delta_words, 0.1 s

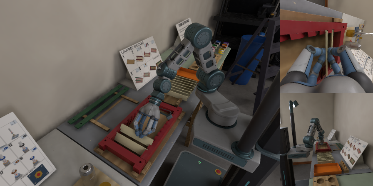R 8 637 533, -40 69 -60, -86 -51 -1, 7, tips 0 -12 156, 13 0 156, 0 13 156, -12 0 156. Base. Camera 696, 0 59 81, 100 -1 0

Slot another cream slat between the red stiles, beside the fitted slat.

R left 2 down 4 near 3 close 7t500520488i467501474m501465473r533501475 B500500500
